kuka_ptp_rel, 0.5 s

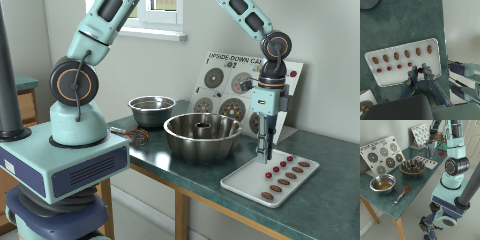R joints 33 29 -16 107 11 46 31, 357 -341 95, 0 0 -100, -100 -6 0, 17. Torso joints 380. Base. Camera -386 -697 473, 71 62 -34, 66 -75 0

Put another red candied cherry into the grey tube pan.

PTP_REL {A1 -12.30, A2 -11.96, A3 0.95, A4 9.04, A5 -5.00, A6 2.41, A7 11.29}
GRIP(15.0)
